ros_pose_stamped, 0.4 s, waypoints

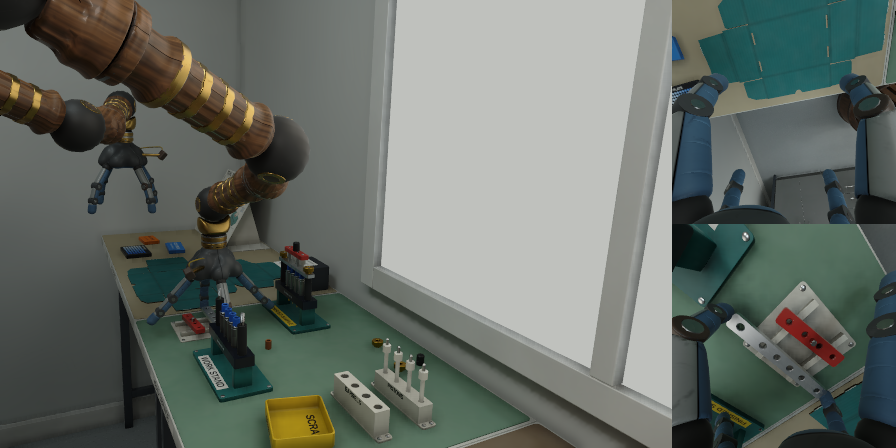R 699 -1 24, 0 0 -100, 55 83 0, 181, tips 0 -101 179, 146 0 158, 0 99 179, -142 0 161. L 823 448 239, 0 0 -100, 0 -100 0, 195, tips 0 110 179, 110 0 179, 0 -110 179, -110 0 179. Camera -233 -817 520, 87 46 -20, 47 -88 4
right_pose: {position: {x: 0.6992, y: -0.0007, z: 0.0237}, orientation: {x: 0.289, y: 0.957, z: -0.001, w: 0.001}}
right_gripper: {position: 0.1806}
right_thumb: {thumb_x: 0.0000, thumb_y: -0.1010, thumb_z: 0.1791}
right_index: {index_x: 0.1459, index_y: 0.0001, index_z: 0.1578}
right_middle: {middle_x: -0.0003, middle_y: 0.0993, middle_z: 0.1790}
right_ring: {ring_x: -0.1425, ring_y: 0.0001, ring_z: 0.1608}
left_pose: {position: {x: 0.8234, y: 0.4477, z: 0.2391}, orientation: {x: -1.000, y: 0.000, z: 0.001, w: 0.000}}
left_gripper: {position: 0.1954}
left_thumb: {thumb_x: 0.0000, thumb_y: 0.1097, thumb_z: 0.1789}
left_index: {index_x: 0.1098, index_y: 0.0000, index_z: 0.1788}
left_middle: {middle_x: 0.0000, middle_y: -0.1098, middle_z: 0.1788}
left_ring: {ring_x: -0.1098, ring_y: 0.0000, ring_z: 0.1788}

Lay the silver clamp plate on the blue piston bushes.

right_pose: {position: {x: 0.6992, y: -0.0007, z: 0.0637}, orientation: {x: 0.290, y: 0.957, z: -0.001, w: 0.001}}
right_gripper: {position: 0.1637}
right_thumb: {thumb_x: 0.0000, thumb_y: -0.0882, thumb_z: 0.1812}
right_index: {index_x: 0.1325, index_y: 0.0002, index_z: 0.1684}
right_middle: {middle_x: -0.0003, middle_y: 0.0813, middle_z: 0.1814}
right_ring: {ring_x: -0.1311, ring_y: 0.0001, ring_z: 0.1696}
left_pose: {position: {x: 0.8235, y: 0.4481, z: 0.2386}, orientation: {x: -1.000, y: 0.000, z: 0.000, w: 0.000}}
